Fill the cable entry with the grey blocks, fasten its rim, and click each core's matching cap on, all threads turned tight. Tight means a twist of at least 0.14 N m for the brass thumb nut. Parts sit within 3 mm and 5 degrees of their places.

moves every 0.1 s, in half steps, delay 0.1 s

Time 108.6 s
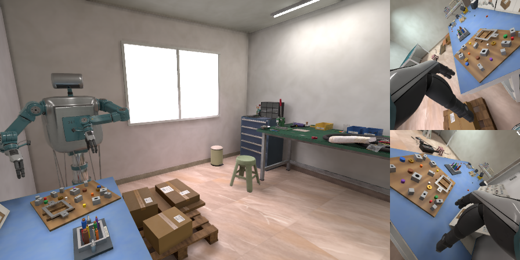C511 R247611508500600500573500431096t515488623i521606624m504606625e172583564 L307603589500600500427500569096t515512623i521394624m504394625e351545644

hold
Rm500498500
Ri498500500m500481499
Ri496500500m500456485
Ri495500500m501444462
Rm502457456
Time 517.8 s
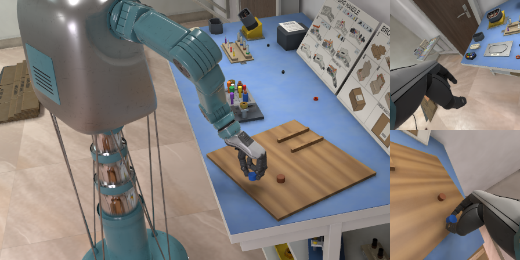C531 R524723554500600500581500441009t515529624i516563625m507543565e492620526 L402675787500600500464500407026t515482624i515425625m507457574e325617738

R506448614
R507468636
R508482643
R507488645500498503500
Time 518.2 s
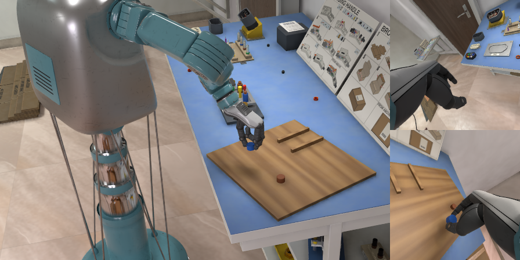C531 R525713578500600500581500441010t515529624i516563625m506544565e499624530 L402676787500600500464500407026t515482624i515425625m507457574e325617738

R505488646
R505486646
R505486646
R505488646e549528641
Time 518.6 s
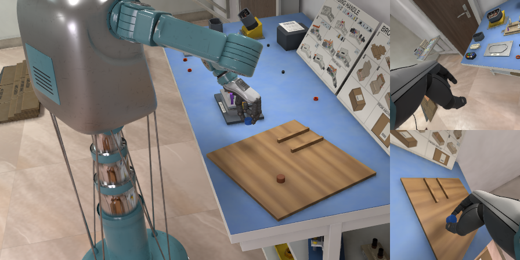C531 R526711609499600500581500442010t515529624i516563625m506544565e519635555 L402675787500600500464500407026t515482624i515425625m507457574e325617738

R505488646501498499500e535518643
R505486646
R505488643
R506490640t502506499
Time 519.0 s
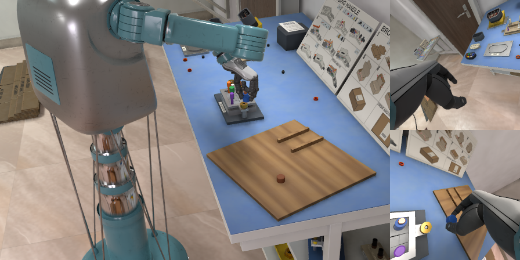C531 R527708640500600500581500442010t515529624i516563625m506544565e526640585 L402676787500600500464500407026t515482624i515425625m507457574e325617738

R504502612
R501520572
R501528534e490508536
R502516511
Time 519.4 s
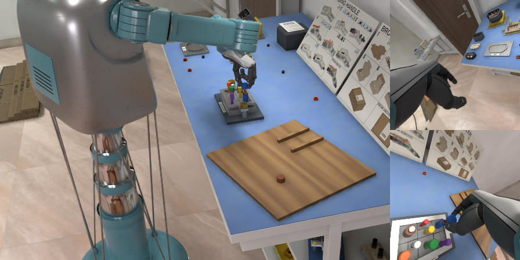C531 R528710661500600500582500442010t516529624i516563625m506544565e524643607 L402676787500600500464500407026t515482624i515425625m507457574e325617738

hold
hold
R499500499
hold
hold
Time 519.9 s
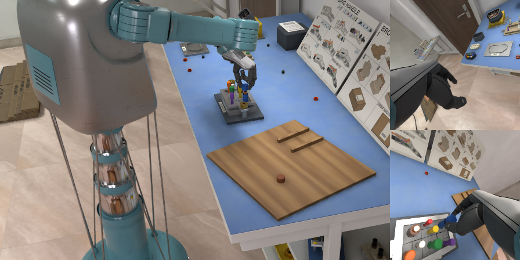C531 R528711662500600500582500442010t516529624i516563625m506544565e523643609 L402676787500600500464500407026t515482624i515425625m507457574e325617738

hold
R500502500
R499504499
R499510499
R500516500
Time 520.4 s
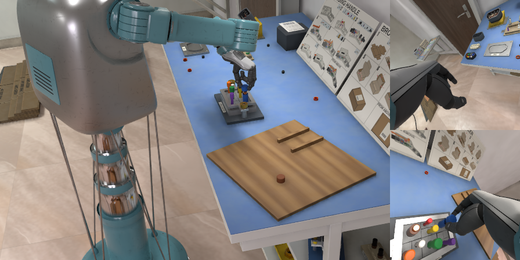C531 R528712662500600500582500442010t516529624i516563625m506544565e523643609 L402675787500600500464500407026t515482624i515425625m507457574e325617738

R500518500
R500516500
R500510500t499506498i500495499
hold
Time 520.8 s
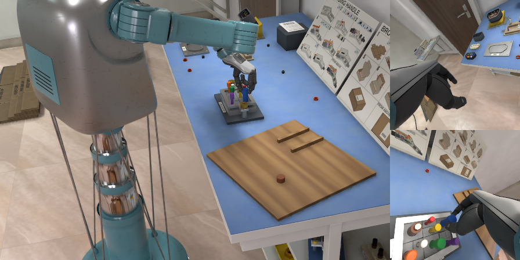C531 R528715662500600500582500442010t516529624i516563625m506544565e523645609 L402675787500600500464500407026t515482624i515425625m507457574e325617738

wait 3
Rt500503499i500497499
R500500500t500501500i500501500
Rt500499500
R500496500t500498500i500502500
R500484500t500497500i500502500
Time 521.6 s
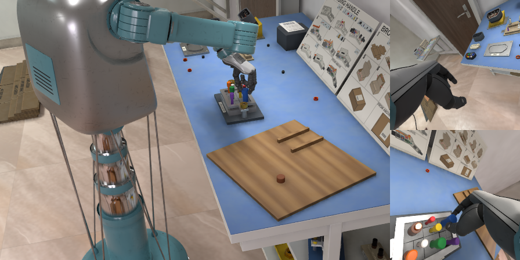C531 R528715662500600500582500442011t516529624i515565625m506544565e522645609 L402676787500600500464500407026t515482624i515425625m507457574e325617738

R502472496t500497500i500503500
R504468480t500496500i500505500m500499503
R508472458500498500500m500498504
R513488421500496500500t500497500m500499507
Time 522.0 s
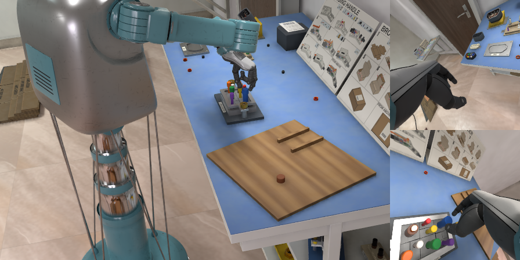C531 R528710660500600500582500442016t515526624i515568625m506544565e524643607 L402676787500600500464500407026t515482624i515425625m507457574e325617738

R516502389500494500500m500500506e514482393
R518510371499492501500m500501505e505480374
R521512365499492501500m500500502e493476367
R520514364500490500500m500501502e479474363
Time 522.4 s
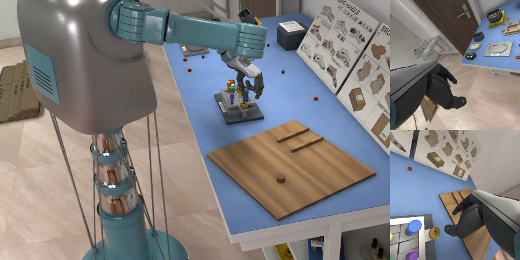C531 R531709639500600500584500446019t515523624i515571625m506543572e526639586 L402675787500600500464500407026t515482624i515425625m507457574e325617738

R520512366500490500500
R520512366500490500500
R520512364500490500500
R520512364499490499500
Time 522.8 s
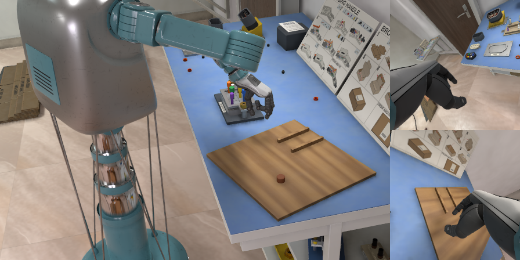C531 R536712610500600501588501452020t515523624i515571625m507544574e519634556 L402676787500600500464500407026t515482624i515425625m507457574e325617738

R520514364497490500500
R521512365500490500500
R521512365500492500500
R518516371500492500500
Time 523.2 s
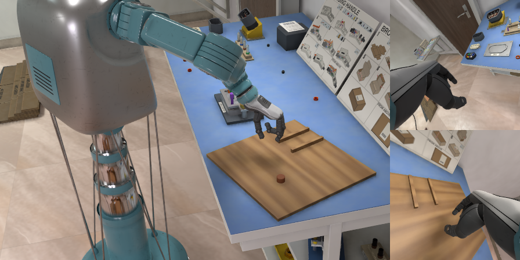C531 R540715581500600500591500460020t515523624i515571625m507544574e502625533 L402676787500600500464500407026t515482624i515425625m507457574e325617738

R516520383500494500500e441472462
R513532421500496500500e474492483
R506540462e504508502
R502530490500498500500
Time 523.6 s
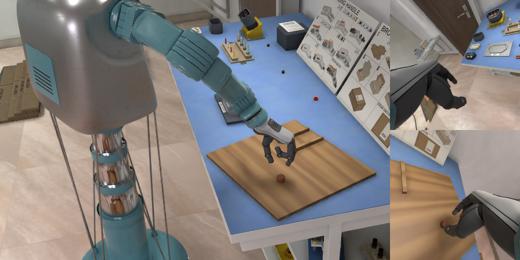C531 R544720557499600500593501464020t515523624i515571625m507544574e491619525 L402675787500600500464500407026t515482624i515425625m507457574e325617738

hold
R500500500
hold
hold
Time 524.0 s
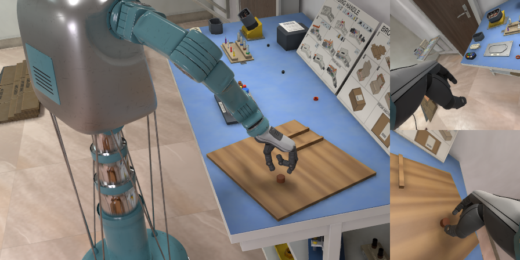C531 R544723556499600500594501465020t515523624i515571625m507544574e492620526 L402676787500600500464500407026t515482624i515425625m507457574e325617738

hold
hold
R500516503500502497500
R500530503
R501536501
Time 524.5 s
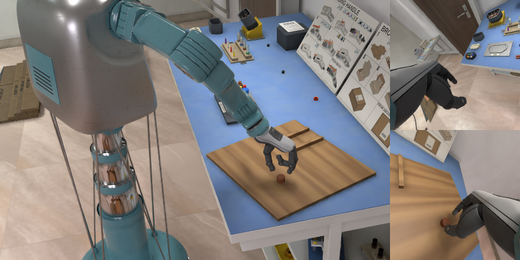C531 R544725556500600500593500464020t515523624i515571625m507544574e493621526 L402675787500600500464500407026t515482624i515425625m507457574e325617738

R501532499
R500520500
hold
hold
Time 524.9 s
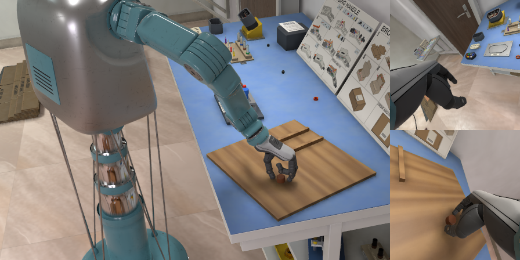C531 R544731556501600500593499464020t515523624i515571625m507544574e498624529 L402675787500600500464500407026t515482624i515425625m507457574e325617738

hold
Rt500504500i500496500
hold
Ri500495500
Rt500503500i500495500
Ri500495500
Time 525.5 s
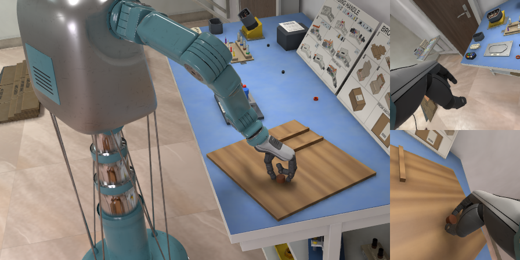C531 R544731556501600500593499464015t516526624i515567625m507544574e498624529 L402675787500600500464500407026t515482624i515425625m507457574e325617738

Rt500503500i500495500
Rt499500500i500497500
Rt500502500i501497499m500500499
Rt500505499i501494498m500500497
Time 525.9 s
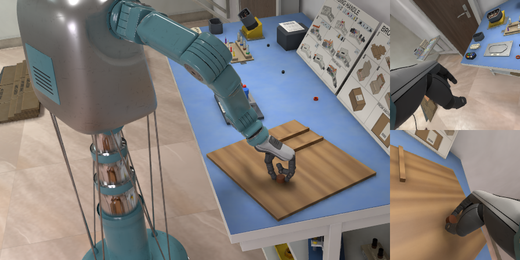C531 R544731556501600500593499464012t515527624i515564626m507544574e498624529 L402675787500600500464500407026t515482624i515425625m507457574e325617738

hold
Rt500507499i500494499m500500497
Rm500500497
Rm500500497
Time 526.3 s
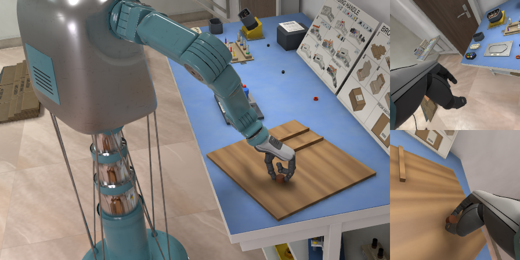C531 R544731556501600500593499464011t515528624i516562625m507544571e498624529 L402675787500600500464500407026t515482624i515425625m507457574e325617738

Rm500500497
hold
Rt501506498i501494498m500500497
R500498500
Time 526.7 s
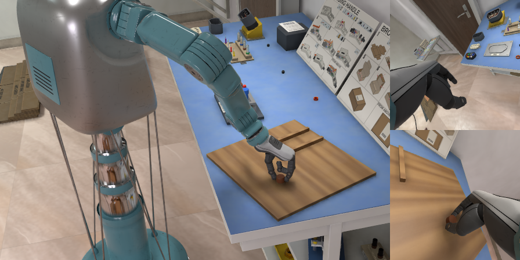C531 R544731556501600500593499464010t515528624i515562626m507544568e498624529 L402675787500600500464500407026t515482624i515425625m507457574e325617738

R500492500
R500476500m500500498
R500456500
R496440520
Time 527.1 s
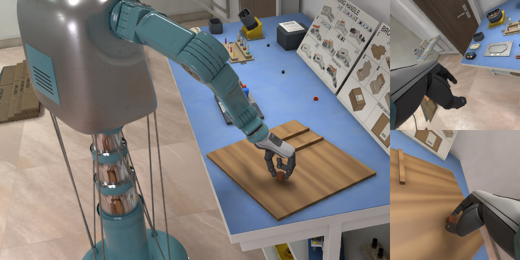C531 R544727556501600500593499464010t516528624i515562625m507544565e496623528 L402676787500600500464500407026t515482624i515425625m507457574e325617738

R490432558
R485444594500500503500
R483466618
R482482629
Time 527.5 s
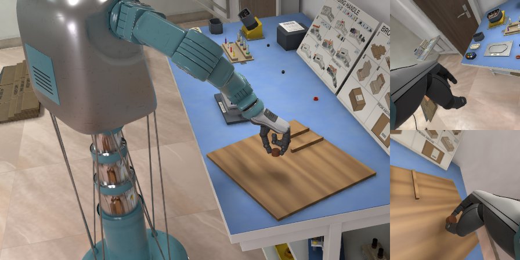C531 R542715570500600500593500464010t516528624i515562625m507544564e493620526 L402675787500600500464500407026t515482624i515425625m507457574e325617738

R482488632500498500500
R480488634
R480488634e581538599
R479488632e576532614
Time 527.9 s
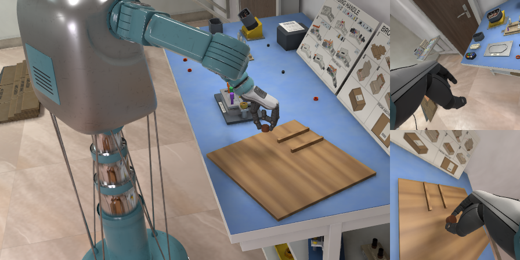C531 R537712599500600500594500465010t516528624i515562625m507544564e509628540 L402675787500600500464500407026t515482624i515425625m507457574e325617738

R482488632
R480488634
R479490632500498500500
R479490632e527520632
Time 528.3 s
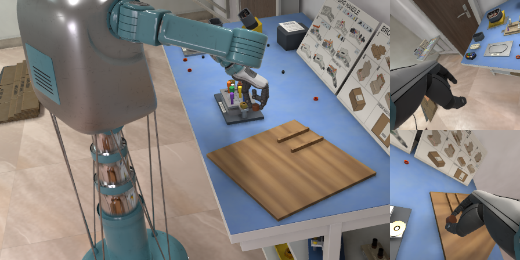C531 R533709627500600500594500465010t516528624i515562625m507544564e523635566 L402675787500600500464500407026t515482624i515425625m507457574e325617738

R479488632e516512634
R480486634
R479488632
R479490629
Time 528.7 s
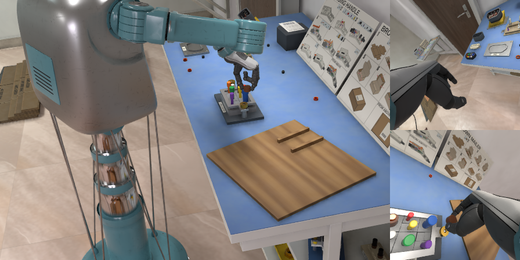C531 R529707655500600500594500465010t516528624i515562625m507544564e527639594 L402675787500600500464500407026t515482624i515425625m507457574e325617738

R481492625e471504615
R485504600e470502592
R490522560
R496526528503498500500
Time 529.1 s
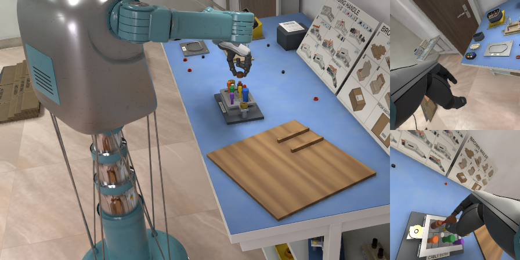C531 R525707679500600499594500465010t516528624i515562625m507544564e521641618 L402676787500600500464500407026t515482624i515425625m507457574e325617738

hold
hold
R500500500
hold
hold
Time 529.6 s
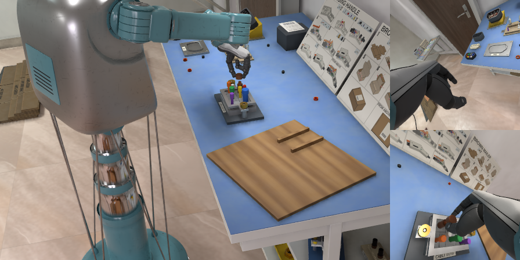C531 R524709681500600500594501466010t516528624i515562625m507544564e519643622 L402676787500600500464500407026t515482624i515425625m507457574e325617738

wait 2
R503502497499500499500
R504504496500500497500
R503510497
R500514500
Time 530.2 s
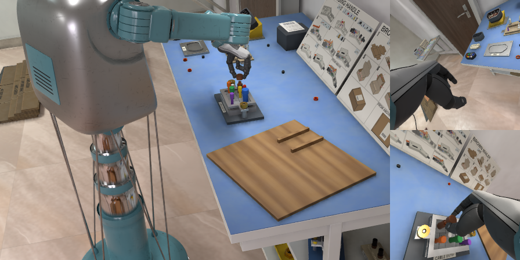C531 R525710681501600501594499466010t516528624i515562625m507544564e519643621 L402676787500600500464500407026t515482624i515425625m507457574e325617738

R500518500
R500518500
R500518500
R499518499
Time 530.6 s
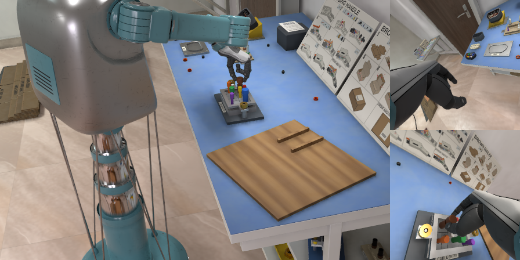C531 R525713681501600501594499466010t516528624i515562625m507544564e518645621 L402675787500600500464500407026t515482624i515425625m507457574e325617738

R500512500
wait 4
R501502499t500503500i500498500
R501500499t500499500i500499500
Ri500501500
R501498499t500499500i500502500
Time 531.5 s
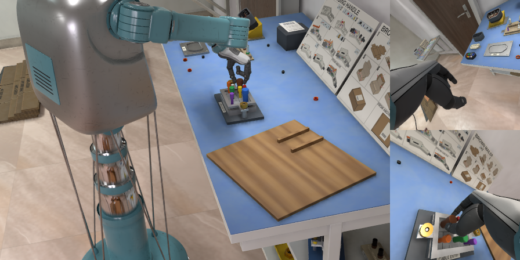C531 R525715681501600501594499466012t516527624i515562625m507544564e518646621 L402676787500600500464500407026t515482624i515425625m507457574e325617738

R500486500499500501500t500498500i500503500
R500474500
R500478500
R500492500i500503500m500500502
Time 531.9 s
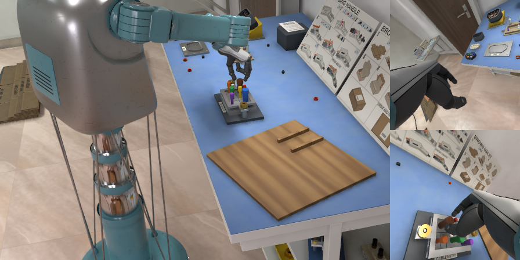C531 R525711680500600500594500466015t516525624i515565625m507544564e518644621 L402675787500600500464500407026t515482624i515425625m507457574e325617738

Rt500501500m500497504
Rm500499507
R497500497t500502500i500497500m499500508
R483496475500496500500t500504500i500495500
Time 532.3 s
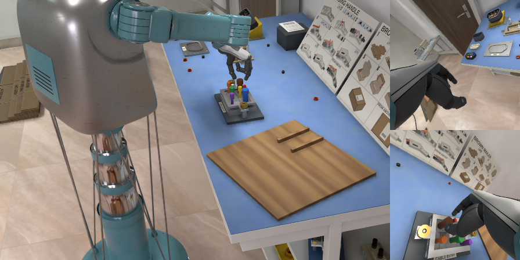C531 R525711680500600500594500466015t516525624i515568625m507542570e519644621 L402675787500600500464500407026t515482624i515425625m507457574e325617738

R467494452500492500500t499504500i500495500e517494463
R462494446500492500500t499504500i500495500e518494460
R466498450499492501500t499503500i500495500e513498464
R470500457499490501500t500503500i500495500
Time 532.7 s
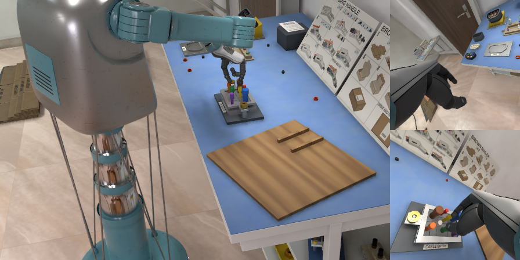C531 R519710671500600500596500471008t515530624i516562626m506543574e521643615 L402675787500600500464500407026t515482624i515425625m507457574e325617738

R472500460499490501500t500503500i500494500
R472500460500492500500t500504500i501494500
R472502460500492500500t500504500i501494500
R475502463500490500500t500504500i501494499
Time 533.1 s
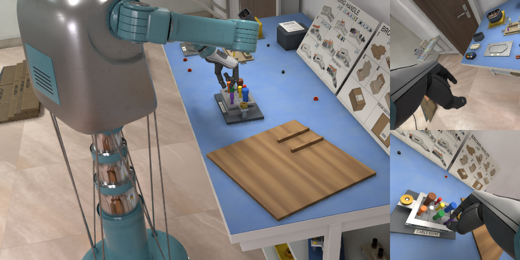C531 R513710662500600500597500477001t515533624i516555626m506544574e523644608 L402675787500600500464500407026t515482624i515425625m507457574e325617738

R478500466499492501500t500504500
R486500478499496501500t500504500
Rt500504500
Rt500504500
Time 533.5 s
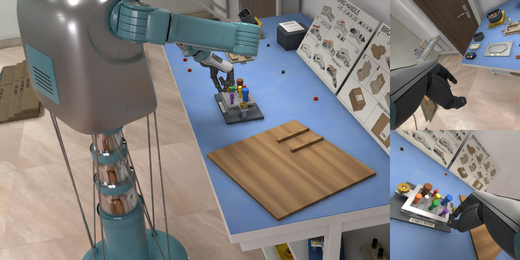C531 R509710656500600500598500482000t515538624i517551625m506544574e524645604 L402675787500600500464500407026t515482624i515425625m507457574e325617738

Rt500505500
Rt500502500
Rt500504499i500496499m500500498
Rt501504498i501495499m500500497
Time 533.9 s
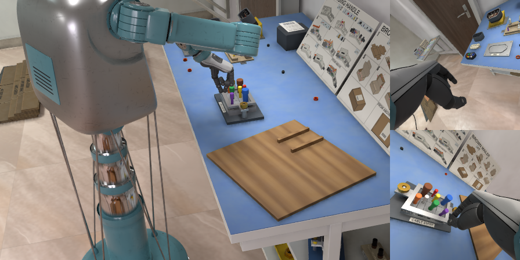C531 R509710656500600500598500482000t515540625i517552625m506544574e524645604 L402675787500600500464500407026t515482624i515425625m507457574e325617738

hold
Rm500500497
Rt500504499m500500497
R501500501
